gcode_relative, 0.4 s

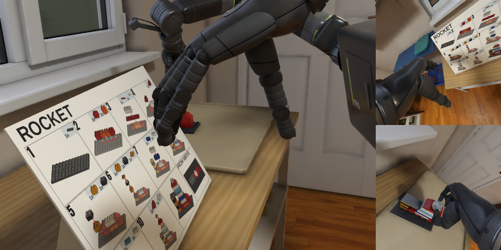R 570 -359 162, 6 -1 -100, -15 -99 0, 15, tips 17 25 107, 18 67 108, 7 45 63, -11 43 56, -22 42 51. L 399 423 278, 0 0 -100, -100 0 0, 96, tips 15 12 123, 21 -106 124, 4 -106 125, -13 -107 122, -28 -104 102. Base. Camera 400 788 406, 10 -94 -32, -99 -10 -3

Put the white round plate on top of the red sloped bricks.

T1 G91 G1 X3.2 Y-1.2 Z1.4 A0.4 B0.8 C-0.5 S0.6
T2 G91 G1 X-0.3 Y0.4 Z0.0
